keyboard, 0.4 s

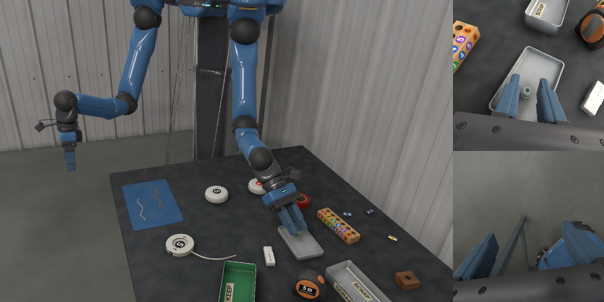R -528 695 1149, -4 99 -12, -43 9 90, 94. L 238 677 815, 48 63 -61, -79 1 -61, 28. Camera 712, 3 48 88, 100 -5 0

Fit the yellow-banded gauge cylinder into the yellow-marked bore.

L> d3 r20 w1 z6
